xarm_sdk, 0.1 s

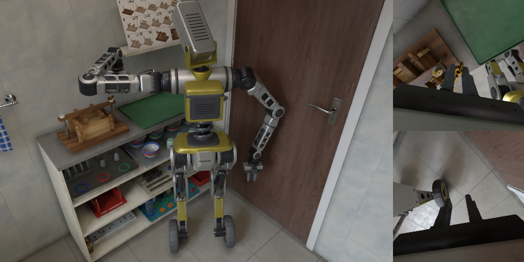R 81 -329 466, 0 0 -100, 0 -100 0, 30. L 250 424 1037, 0 -1 -100, -20 -98 1, 16. Base. Camera -1274 151 1743, 83 -8 -55, -10 -100 0
right.set_servo_cartesian([81.1, -329.3, 465.5, 180.0, -0.1, 0.0])
right.set_gripper_position(233)
left.set_servo_cartesian([250.0, 423.7, 1037.3, 179.6, -0.2, -11.8])
left.set_gripper_position(122)
base.move(0.0, 0.0, 0.0)

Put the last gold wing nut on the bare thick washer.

right.set_servo_cartesian([81.2, -329.4, 465.6, 180.0, -0.1, 0.0])
left.set_servo_cartesian([220.7, 469.2, 1049.3, 180.1, -0.2, -8.8])
left.set_gripper_position(0)
